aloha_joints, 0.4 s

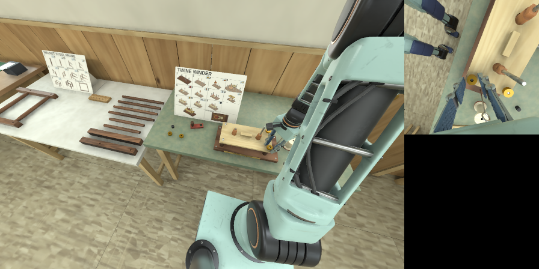R joints -10 24 -26 125 18 36 23, 405 -83 109, -1 0 -100, 78 63 -1, 37. Torso joints 386. Base. Camera -11 155 691, 55 16 -82, 27 -96 0
[-0.177, 0.420, -0.453, 2.173, 0.312, 0.624, 0.393, 0.27, 0.386, 0.000, 0.000, 0.000]

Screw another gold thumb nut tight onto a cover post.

[0.006, 0.390, -0.234, 2.177, 0.139, 0.601, -0.391, 0.27, 0.386, 0.000, 0.000, 0.000]
